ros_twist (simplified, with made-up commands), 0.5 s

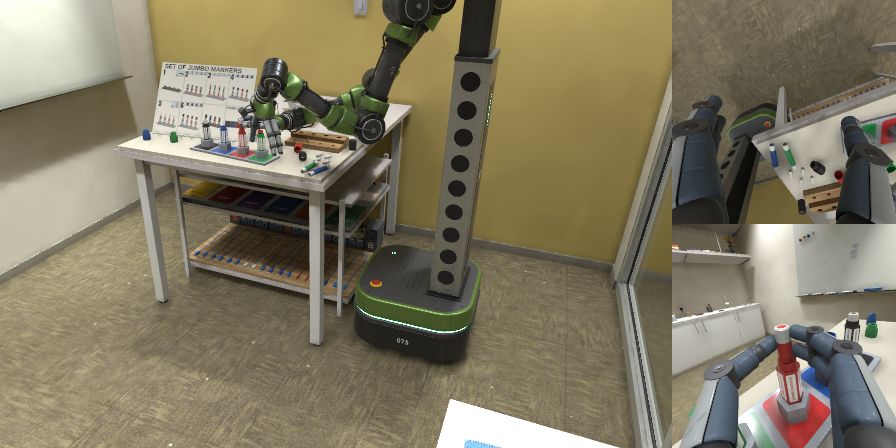R 657 242 886, 72 69 7, 70 -72 -4, 12, tips 0 -15 145, 12 14 147, -12 15 146. L 450 470 907, 0 0 -100, 86 -51 0, 126, tips 0 75 146, 12 -74 147, -12 -74 147. Base. Camera -328 1892 1437, 31 -84 -45, -93 -36 2

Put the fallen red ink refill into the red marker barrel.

right_twist: {linear: {x: 0.000, y: 0.000, z: 0.000}, angular: {x: 0.00, y: 0.00, z: 0.00}}
right_gripper: {position: 0.026}
right_thumb: {thumb_x: 0.000, thumb_y: -0.028, thumb_z: 0.003}
right_index: {index_x: 0.000, index_y: 0.029, index_z: 0.003}
right_middle: {middle_x: 0.000, middle_y: 0.025, middle_z: 0.002}
left_twist: {linear: {x: 0.000, y: 0.000, z: 0.000}, angular: {x: 0.00, y: 0.00, z: 0.00}}
left_gripper: {position: 0.126}
left_thumb: {thumb_x: 0.000, thumb_y: 0.000, thumb_z: 0.000}
left_index: {index_x: 0.000, index_y: 0.000, index_z: 0.000}
left_middle: {middle_x: 0.000, middle_y: 0.000, middle_z: 0.000}
cmd_vel: {linear: {x: 0.000, y: 0.000}, angular: {z: 0.000}}
